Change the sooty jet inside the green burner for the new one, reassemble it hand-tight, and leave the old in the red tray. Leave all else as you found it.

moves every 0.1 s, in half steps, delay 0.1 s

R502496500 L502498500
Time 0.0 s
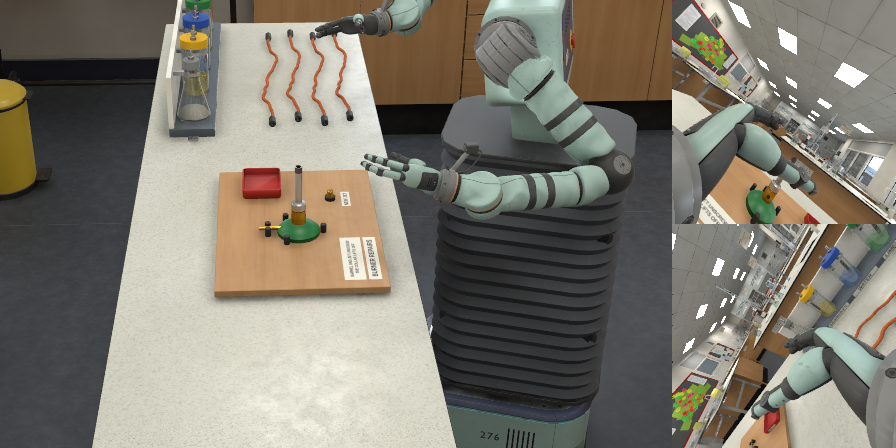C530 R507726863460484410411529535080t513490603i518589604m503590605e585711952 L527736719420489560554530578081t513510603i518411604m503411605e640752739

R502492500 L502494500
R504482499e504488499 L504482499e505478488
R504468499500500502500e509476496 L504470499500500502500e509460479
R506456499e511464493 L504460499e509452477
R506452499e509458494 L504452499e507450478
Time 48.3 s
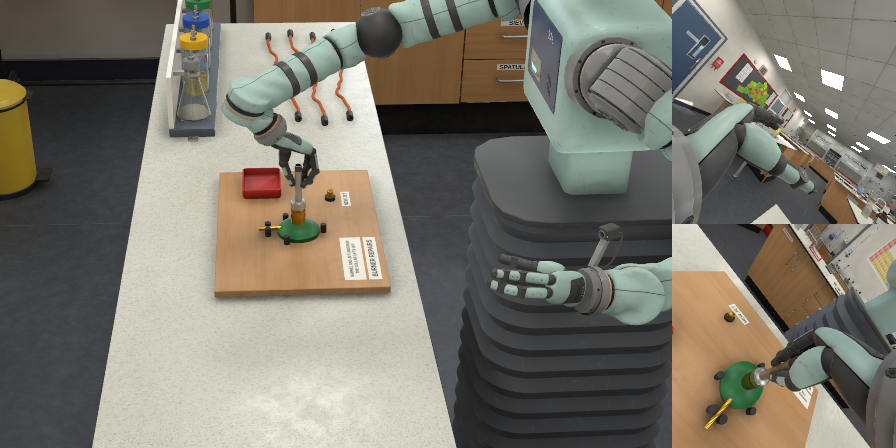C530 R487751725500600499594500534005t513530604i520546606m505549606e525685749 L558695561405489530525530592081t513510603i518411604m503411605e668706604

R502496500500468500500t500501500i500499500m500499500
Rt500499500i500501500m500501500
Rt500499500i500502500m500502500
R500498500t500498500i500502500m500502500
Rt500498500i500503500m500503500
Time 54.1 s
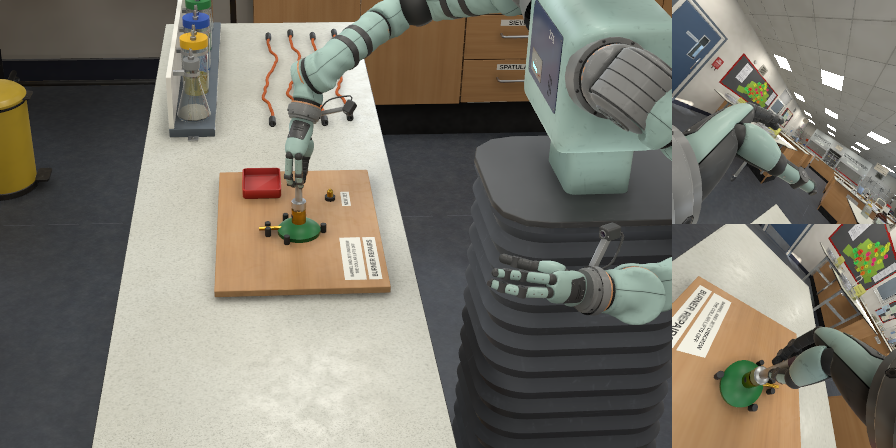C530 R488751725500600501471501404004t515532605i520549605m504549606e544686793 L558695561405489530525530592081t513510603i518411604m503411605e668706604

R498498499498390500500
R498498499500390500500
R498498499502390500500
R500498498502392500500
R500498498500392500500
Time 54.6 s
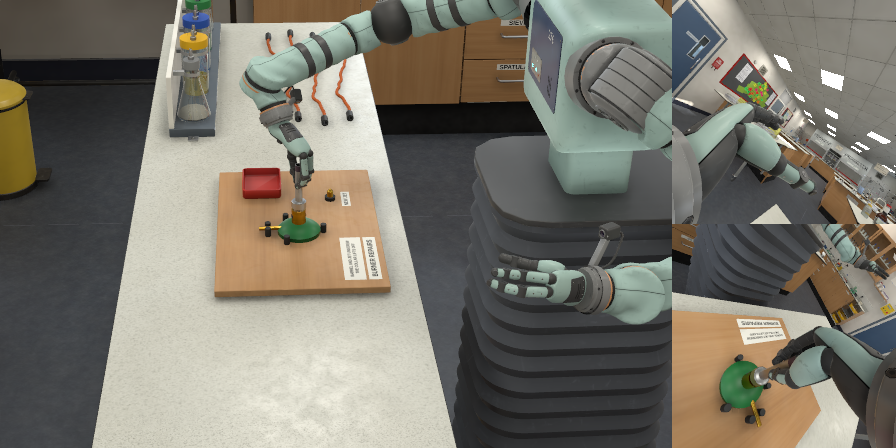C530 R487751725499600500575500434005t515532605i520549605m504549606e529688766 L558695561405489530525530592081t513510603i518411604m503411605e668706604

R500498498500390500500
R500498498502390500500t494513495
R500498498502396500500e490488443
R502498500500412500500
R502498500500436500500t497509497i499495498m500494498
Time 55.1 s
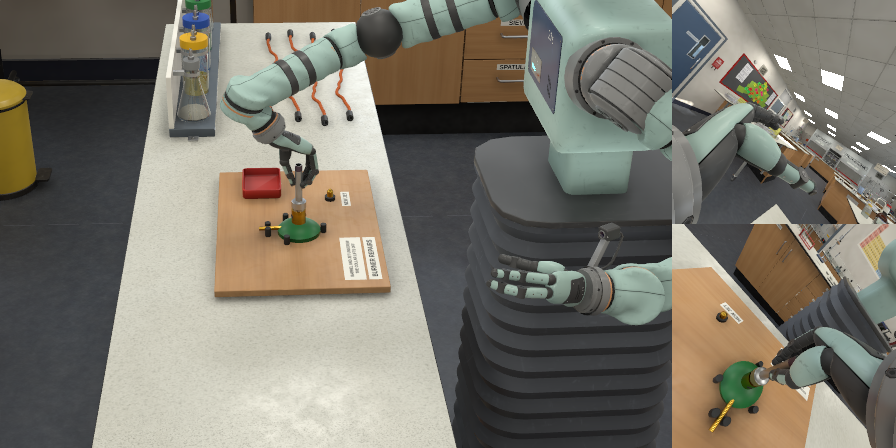C530 R487751725500600499596500527005t513531605i520548605m504549606e524685749 L558695561405489530525530592081t513510603i518411604m503411605e668706604

R502498500500466500500t500502500i500499500m500499500
Rt501500500i500501500m500501500
Rt500499500i500502500m500502500
Rt500499500i500503500m500502500
Rt500498500i500503500m500503500
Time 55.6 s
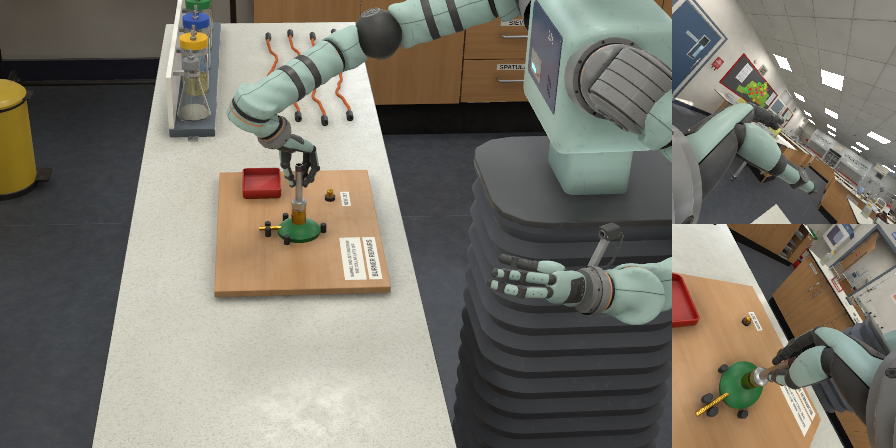C530 R487751725500600499588500547009t514529605i520551605m504551606e524686749 L558695561405489530525530592081t513510603i518411604m503411605e668706604

Rt499494499i500505500m500505499
Rt499495499m501503499
Rt499497499i500502500
hold
Ri500499500m500499500
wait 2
R500496502500528502500t500497500i500503500m500503500
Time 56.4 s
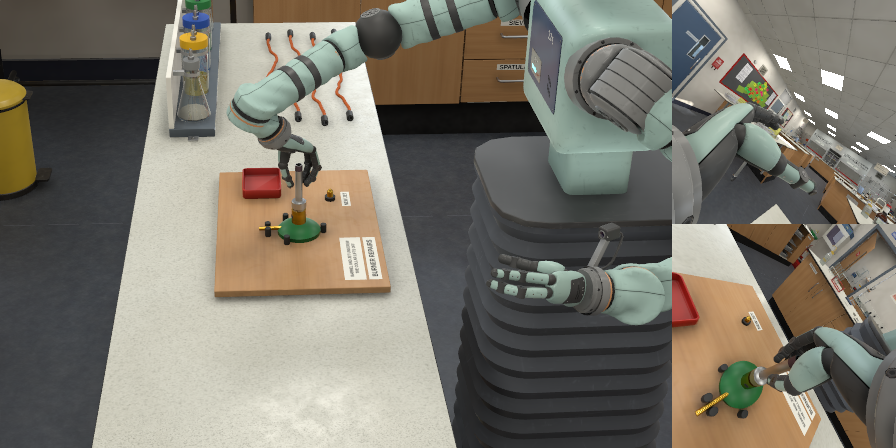C530 R487751724500600499588500547017t513525604i520554605m505554605e524686749 L558695561405489530525530592081t513510603i518411604m503411605e668706604

R500496502500558502500
R501498504500582500500
R501498506500600500500
R501498506498606500500
R501498504498606500500e521504585
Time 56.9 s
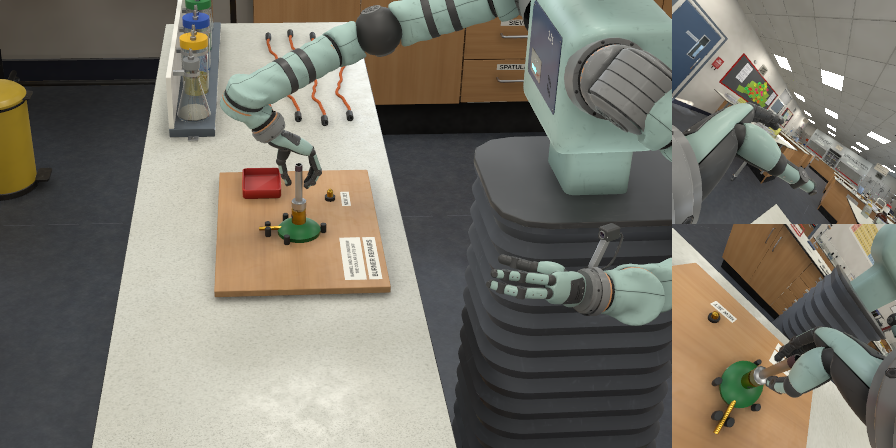C530 R487751725499600501598501479023t513522604i520557605m505557605e526686759 L558695560405489530526530592081t513510603i518411604m503411605e668706604

R503496503498606500500
R503496503498608500500
R503498503498608500500
R502498501498608500500e552496592
R502496501498608500500
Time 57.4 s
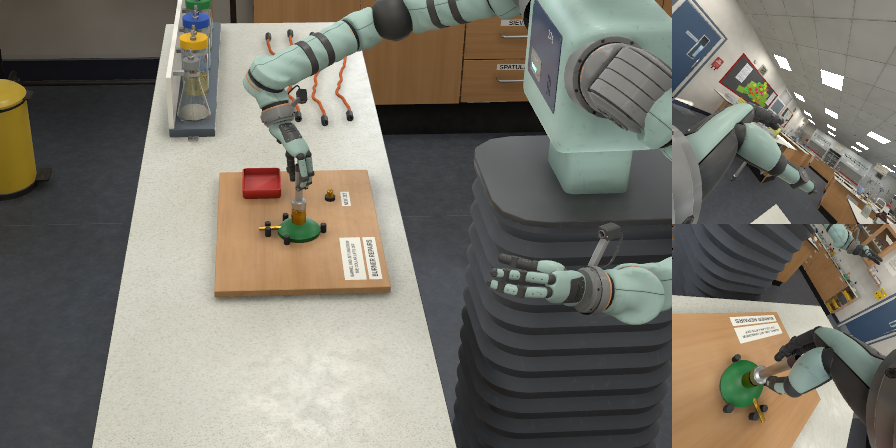C530 R487751725500600501541501409023t513522604i520557606m505557605e535687780 L558695561405489530526530592081t513510603i518411604m503411605e668706604

R502498501499606502500
R502498501500598502500
R506496499498592500500e520478532
R507496494498590500500e531528519
R503498495498594500500e540570503
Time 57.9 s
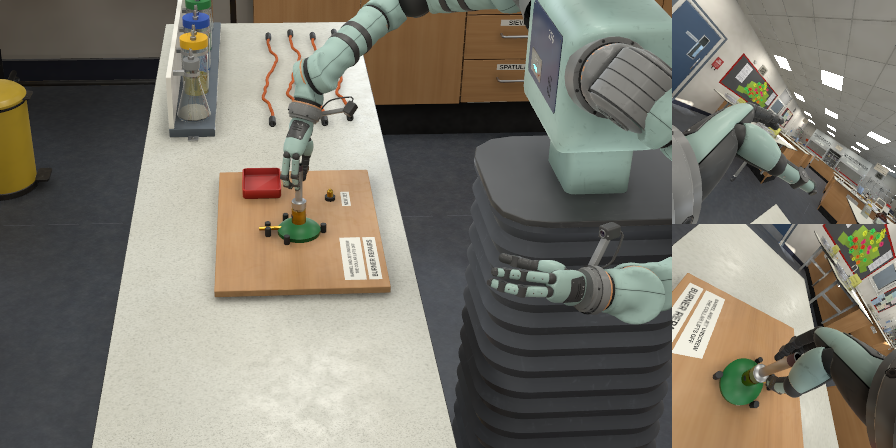C530 R487751726501600502448502415023t513522604i520557606m505557605e544681795 L558695561405489530525530592081t513510603i518411604m503411605e668706604

R500498500499600502500
R498496500501606504500
R498496499500608502500
R498496499502610501500
R498498500502610501500
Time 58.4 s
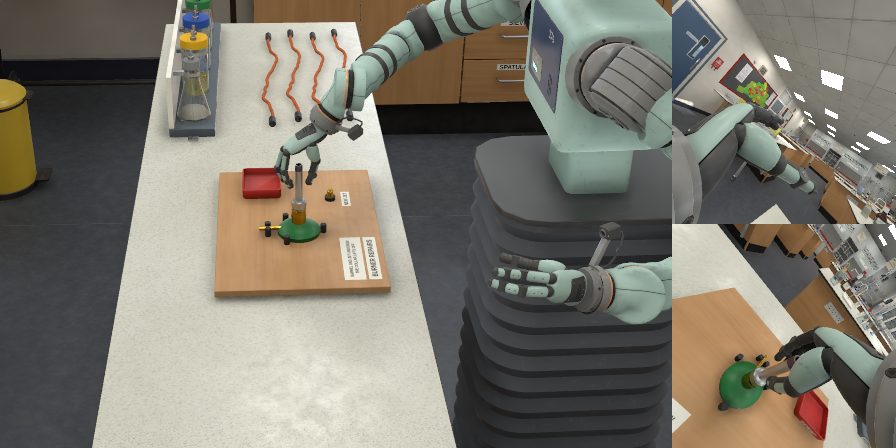C530 R488751725501600499400501505023t513522604i520557606m505557605e550704785 L558695561405489530525530592081t513510603i518411604m503411605e668706604

R500500500502608500500
R502498500504600499500t500504500i500494500m500495500
R502498500504582499500
R502500500504556499500i500494500m500495500e522546404
R504500501504526499500t500503501i500494500m500495500
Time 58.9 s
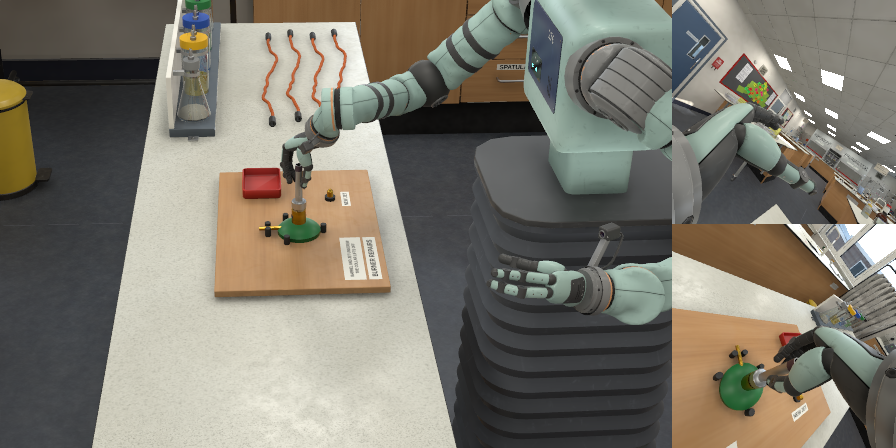C530 R487751724500600499442501581015t513525604i520553606m505553605e552721757 L558695561405489530525530592081t513510603i518411604m503411605e668706604

Rt500503501i500494500m500495500
R500500502t499504500i500494500m500495500
R500500502t499506500i500493500m500499500
Rt500504499i499497499m500498499
R500498500500488500500t501509497i499496498m500496498
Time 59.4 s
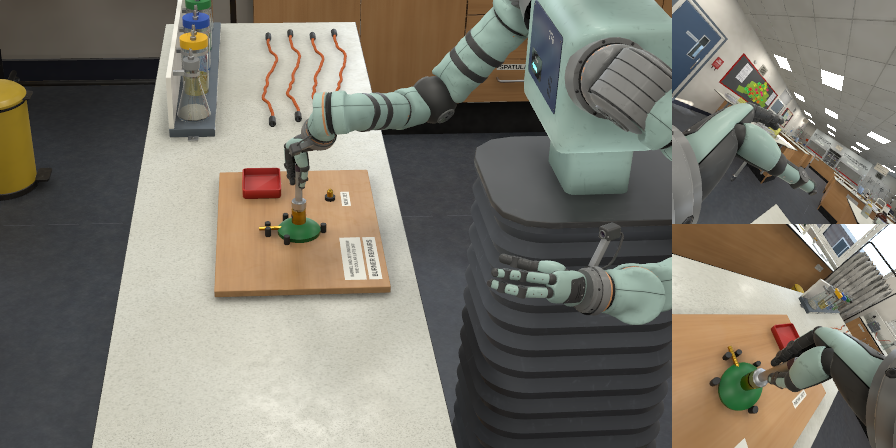C530 R487751725500600500447500585007t513528605i521546606m505549606e553722755 L558695561405489530525530592081t513510603i518411604m503411605e668706604

R500500500500462500500t501513495i498495497m500493497
R501498504500434500500t501510496m500494497
R501498504498412499500t500511496
R501498504498398499500t500512496i498494498m500494497
R501498504500392498500t500514495i498493497m500494497
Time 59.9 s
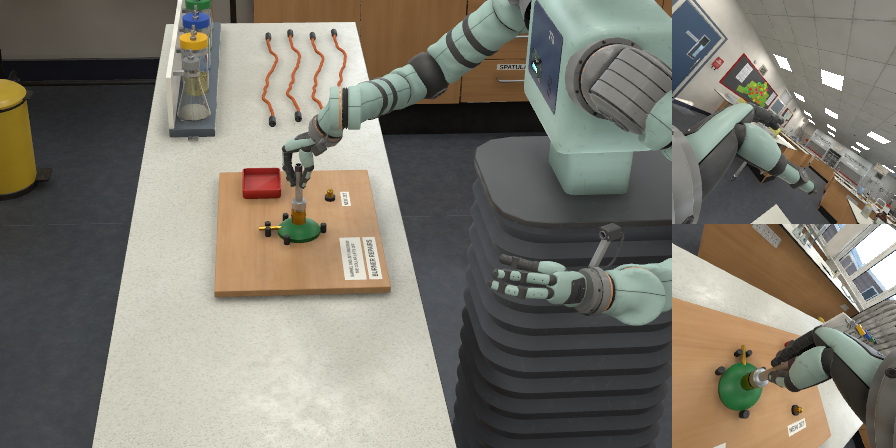C530 R487751724500600500410500544005t514529604i520546605m505548605e550710779 L558695561405489530526530592081t513510603i518411604m503411605e668706604

R501498504500392498500
R501498504500392498500e501424572
R501498504498392499500
R501498504498396499500
R499498504498398499500t498512496m499493497
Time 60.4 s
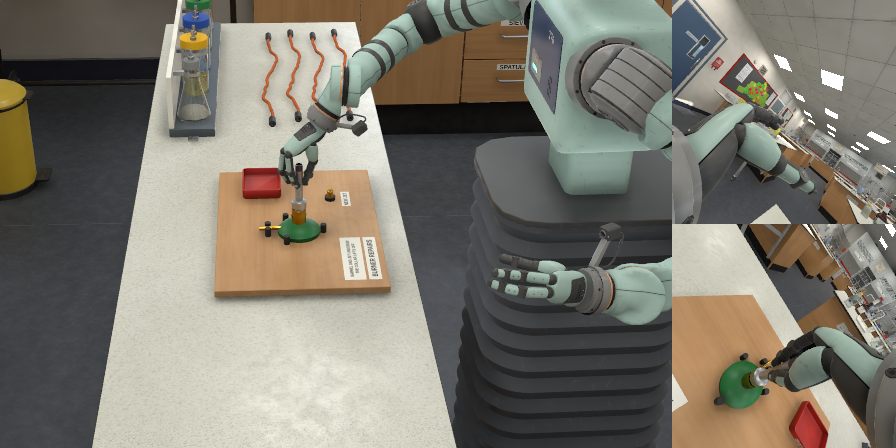C530 R488751725501600501411501454005t515530604i520546605m506549605e550694795 L558695561405489530525530592081t513510603i518411604m503411605e668706604

R497498505500402498500
R495498505500404500500
R495498503498398500500
R496498501496394499500
R496498501498394499500
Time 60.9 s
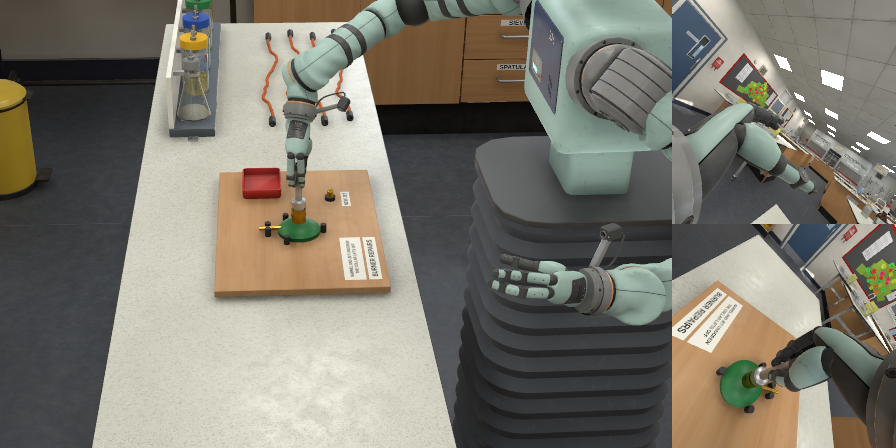C530 R488751725499600501497501400005t515530604i520546605m505549605e540687788 L558695561405489530525530592081t513510603i518411604m503411605e668706604

R496498501500392500500
R498498499500392500500
R499498496500392498500
R501496498502392500500
R501496498502392501500
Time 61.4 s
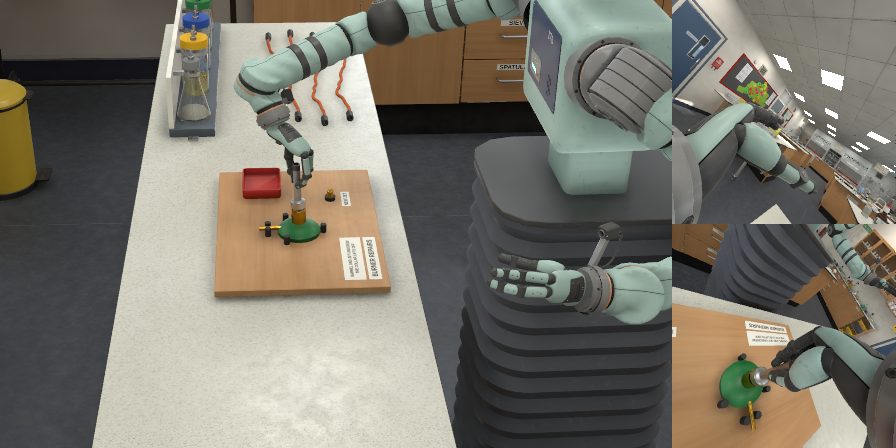C530 R487751725500600499584500445005t514530604i520546605m504549605e527687763 L558695561405489530525530592081t513510603i518411604m503411605e668706604

R500496498502392500500t497512496i499494498
R501496498502396500500e488488435
R502496500500412500500
R502496500500434500500
R502498501502464500500
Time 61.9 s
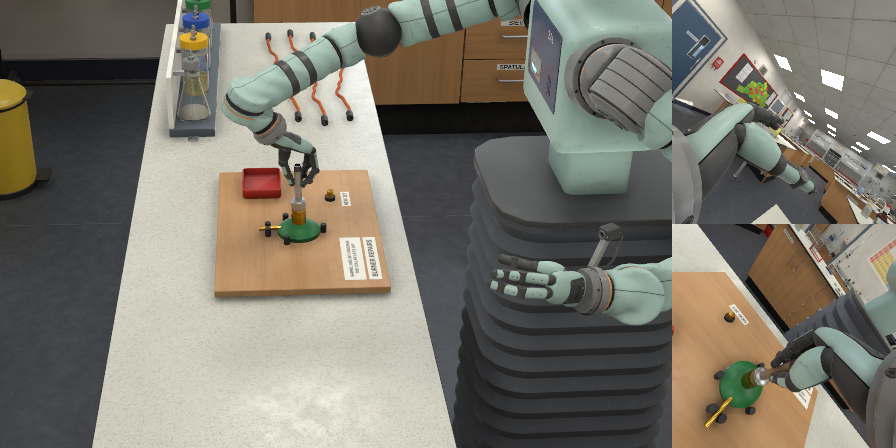C530 R487751725500600499594500533004t511530604i520544605m505549605e524685749 L558695560405489530525530592081t513510603i518411604m503411605e668706604

Rt501513496i499497499m500491497
hold
hold
hold
hold
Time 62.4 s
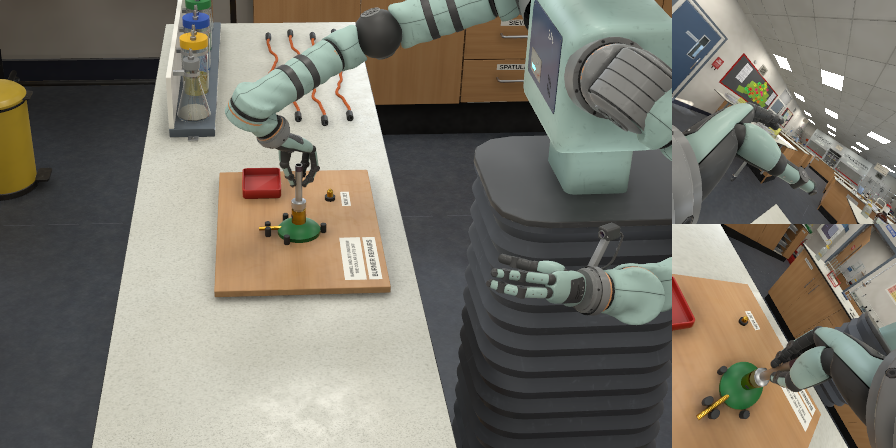C530 R487751725501600500591500542004t511530604i520545605m505550606e524685748 L558695561405489530525530592081t513510603i518411604m503411605e668706604

R500496500t502512495i499496498m500491495
R500492502
R500490502
R502488501
R502488501
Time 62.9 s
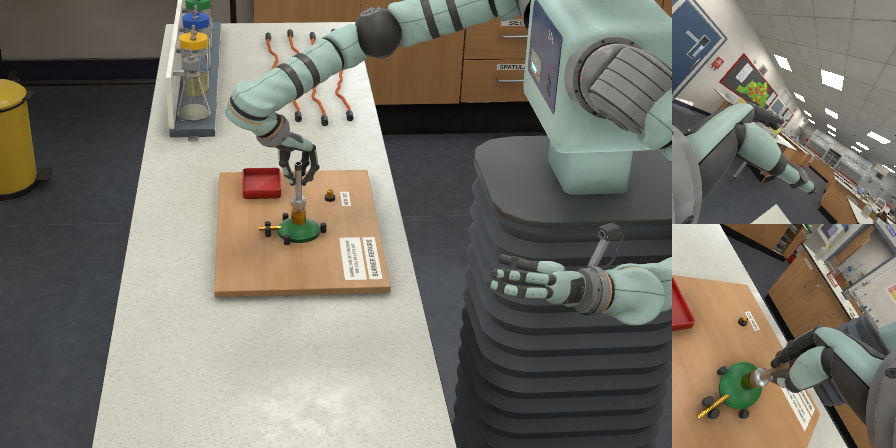C530 R487750725500600500591500542004t512530604i520544605m505549605e524684749 L558695561405489530526530592081t513510603i518411604m503411605e668706604

R500490502
hold
hold
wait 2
Rt502513496
hold
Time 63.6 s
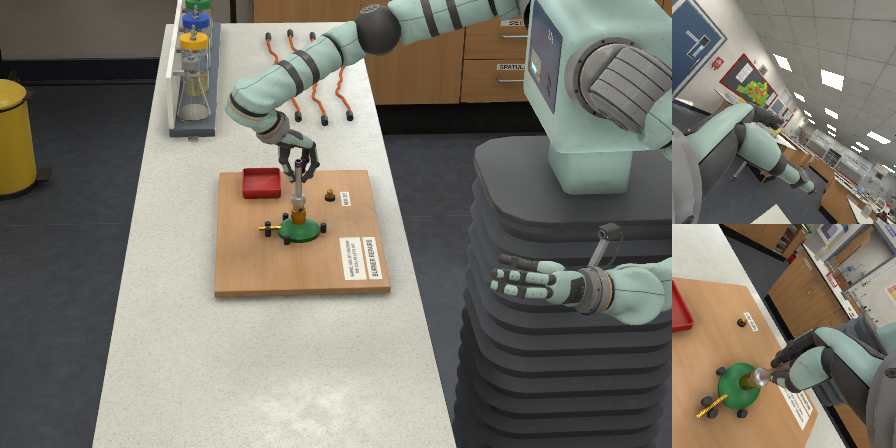C530 R487749725501600500591500542004t512530604i520544605m505549605e524684749 L558695561405489530525530592081t513510603i518411604m503411605e668706604

hold
R502492501
R502486501
R500480502
R500476502
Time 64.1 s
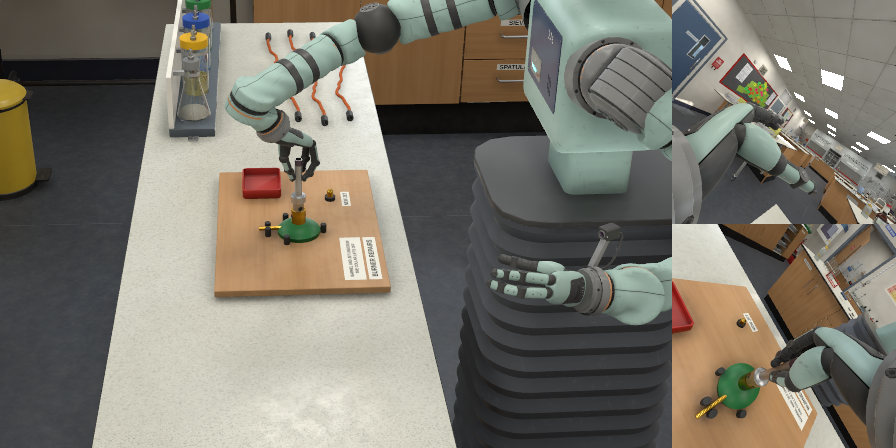C530 R487747725500600500591500542004t513530604i521545605m505549605e524682750 L558695561405489530526530592081t513510603i518411604m503411605e668706604

R502478501
R502484501
R502490501
hold
hold
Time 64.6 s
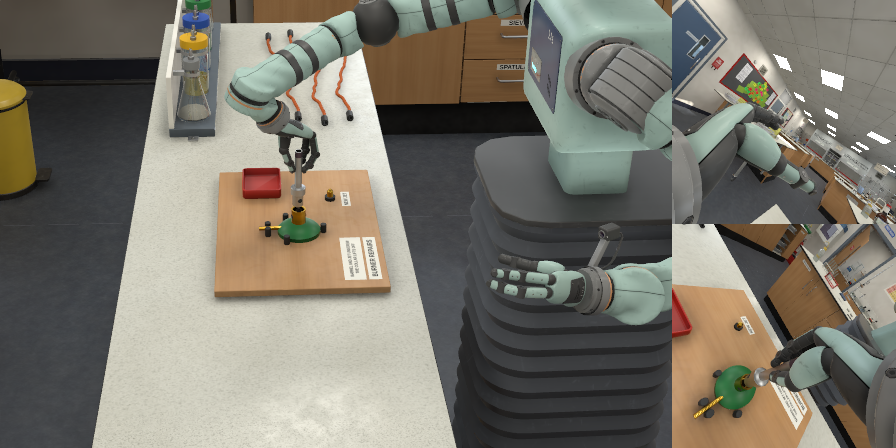C530 R487743725500600500591500542004t513530604i521545605m505549605e523680752 L558695561405489530526530592081t513510603i518411604m503411605e668706604

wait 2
R501496496500512500500
R503496487500528500500
R504496474498550500500
R503496464498568500500
R504494460500580498500
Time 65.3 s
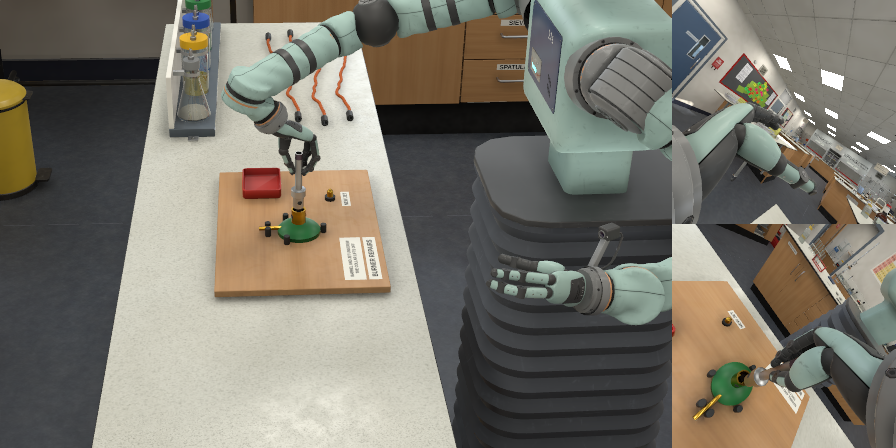C530 R487743720500600500599500515004t513530604i521545605m505549605e523680750 L558695561405489530525530592081t513510603i518411604m503411605e668706604

R506494457500584498500
R505500455498586499500e508506541
R506504451496586501500
R507514447498586500500
R508524440498586500500
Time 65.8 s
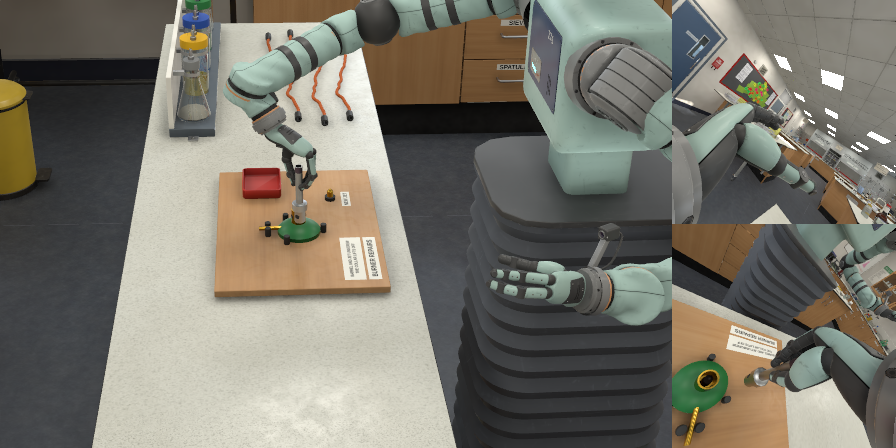C530 R488744708501600499584499445004t513530604i521545605m505549605e524682758 L558695561405489530526530592081t513510603i518411604m503411605e668706604

R507530436498586500500
R507534436498582500500e514520525
R506534449497566503500
R505534464497548503500
R505528480498526500500
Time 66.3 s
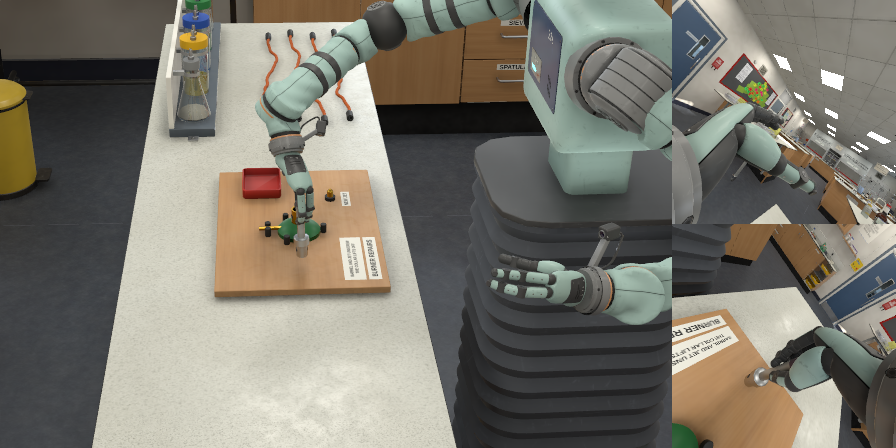C530 R490753692500600499522499403004t513530604i521545605m505549605e529688765 L558695561405489530526530592081t513510603i518411604m503411605e668706604

R504520493498508500500
R502512500
R500506502t501509497i498496499m500493497
R500500502500500502500t500503499i499499500m500498499
Rt500499500i500501500m500501500
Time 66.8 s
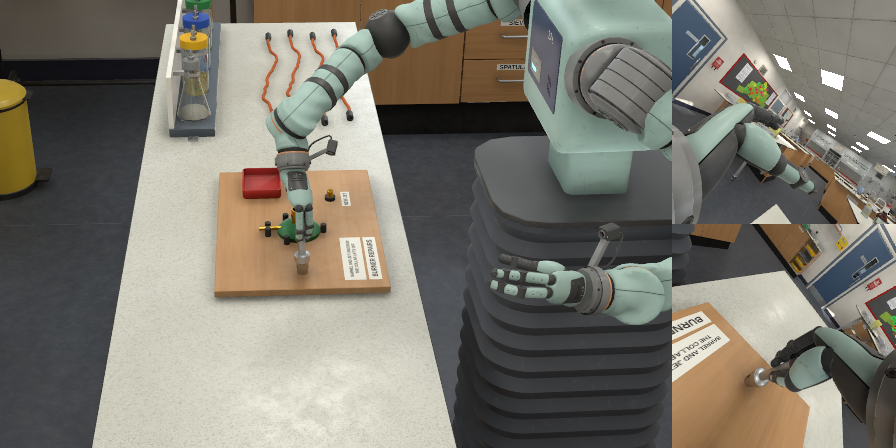C530 R490759689499600498511498401004t513530604i521545605m505549605e530691764 L558695561405489530526530592081t513510603i518411604m503411605e668706604

Rt500499500m500501500
Rt500498500i501502500m500502500
Rt500498500i500503500m500502500
Rt500494500i501508500m500506500
Rt500493500i500510500m500507500
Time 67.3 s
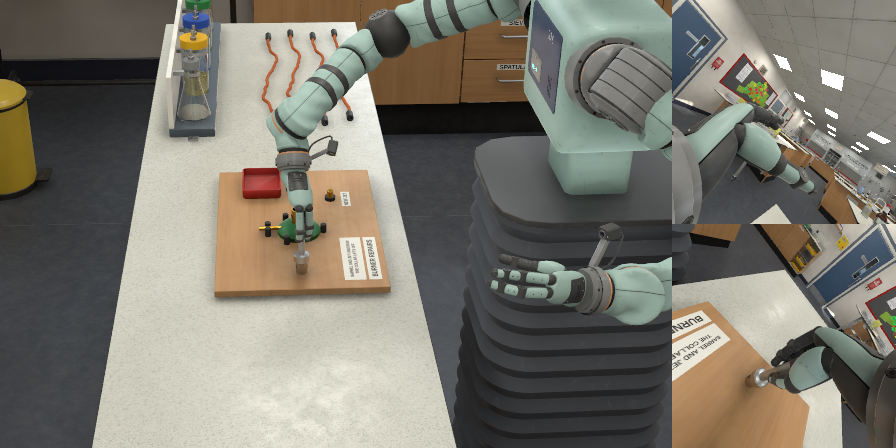C530 R490759689499600498511498401011t513527604i521548605m505552605e530691764 L558695561405489530525530592081t513510603i518411604m503411605e668706604

Rt500495500m500505500
Ri499505500
Rm501500500
hold
hold
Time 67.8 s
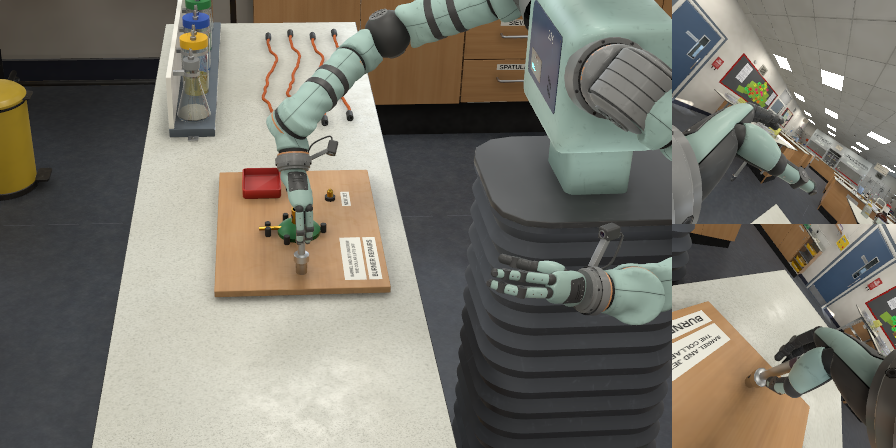C530 R490759689499600498511498401024t513521604i520558605m506558605e530691764 L558695561405489530525530592081t513510603i518411604m503411605e668706604

hold
R500488502t500497500i500503500m500503500
R500476502
R502458501500502500500
R503446503500504498500
R501448512499518496500
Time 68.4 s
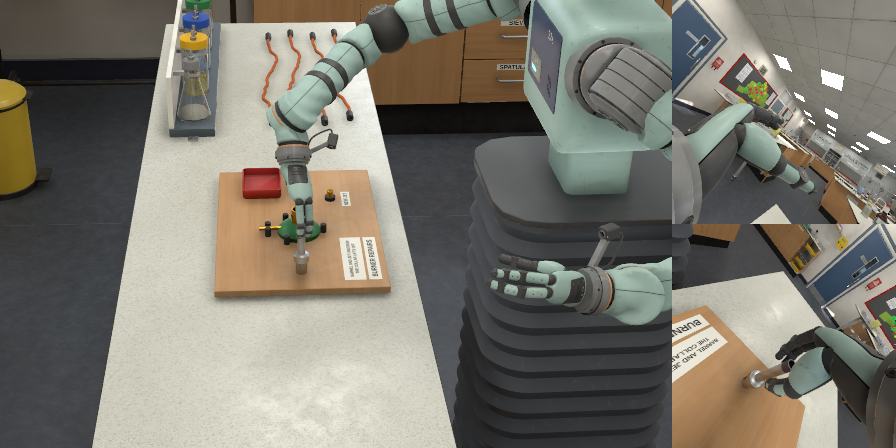C530 R490752689499600498510499400029t513519604i520560605m506561605e529687767 L558695561405489530525530592081t513510603i518411604m503411605e668706604

R501460520501536496500t500497500i500503500m500503500
R502478534501556494500t500493500i500507500m500507500e506456550
R501490547498574490500e511454555
R503498553497584488500e517468551
R503502555495588489500e527494551
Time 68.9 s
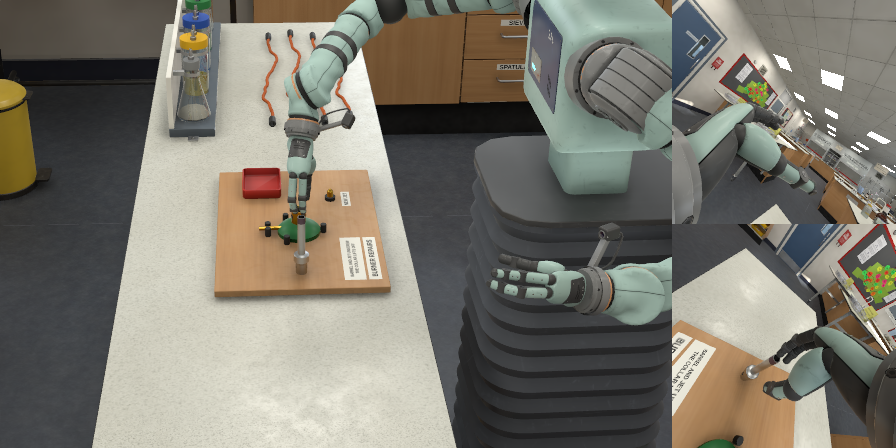C530 R490746698504600497460499408041t512513604i520567605m506567606e531676781 L558695561405489530526530592081t513510603i518411604m503411605e668706604

R503502553491588490500e536524547
R500502551489586490500
R500506551485584489500
R502510549479580491500
R502514549476576494500
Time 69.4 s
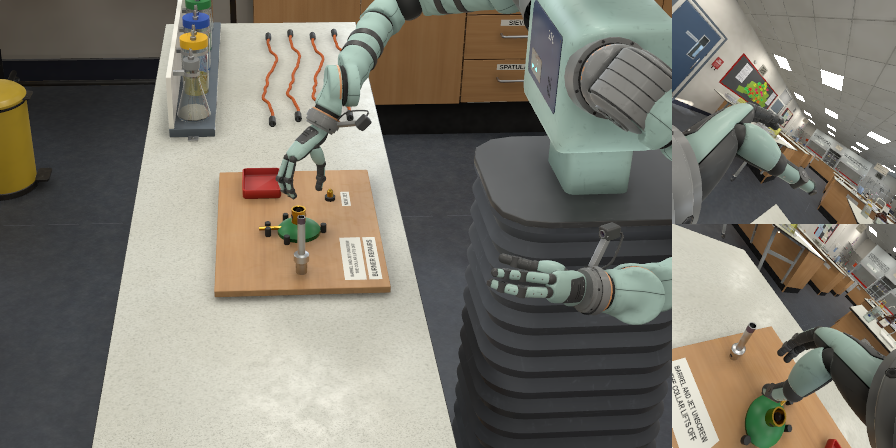C530 R491747711507598481406500466043t512512604i520567605m506568605e543686793 L558695561405489530526530592081t513510603i518411604m503411605e668706604

R503518547472574497500
R505518546471574501500
R507520546472574505500
R506520542474572511500
R505522538476568512500e559566488
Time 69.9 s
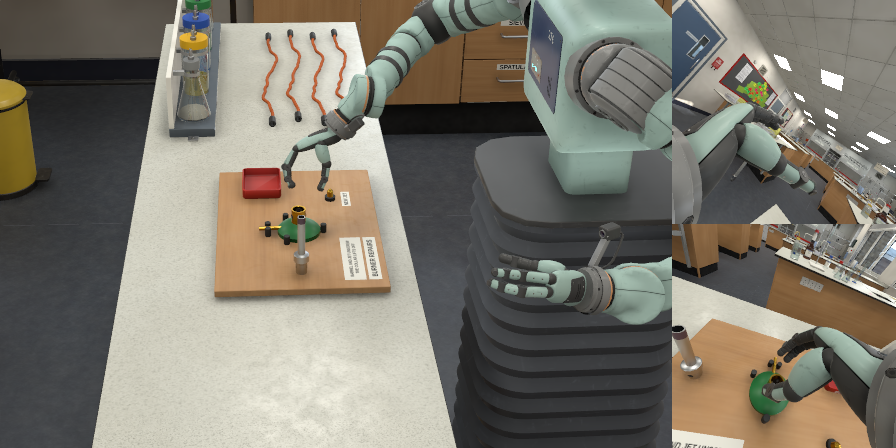C530 R491752724484589458407500536043t512512604i520567605m506568605e560703796 L558695561405489530526530592081t513510603i518411604m503411605e668706604

R507526529482552511500e545554483
R504530517490536509500e534544479
R502526508495520505500
R499518502
hold
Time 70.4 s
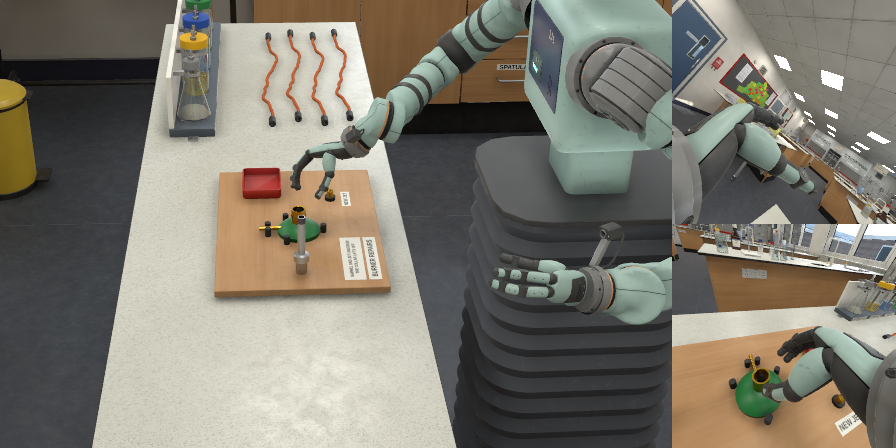C530 R492759730462582457426500567043t512512604i520567605m506568605e568712793 L558695561405489530525530592081t513510603i518411604m503411605e668706604

hold
R500498500
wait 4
R498498499
hold
hold
